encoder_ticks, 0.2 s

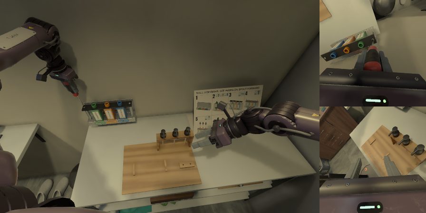R joints 103 45 -126 105 -23 33 -91, 447 -36 308, -16 73 -67, 91 -16 -38, 56. L joints 108 55 -125 44 -78 21 76, 541 587 341, 7 3 -100, 6 100 4, 29. Torso joints 918. Base. Head 16 47. Camera 132 23 809, 65 19 -73, 28 -96 0
3222,2560,617,3241,1788,2428,1016,56,3275,2669,621,2549,1160,2287,2912,29,918,0,0,2048,2230,2582

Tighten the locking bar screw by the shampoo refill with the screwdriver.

3222,2559,618,3240,1788,2429,1016,56,3296,2667,570,2571,1187,2313,2601,0,918,0,0,2048,2230,2582
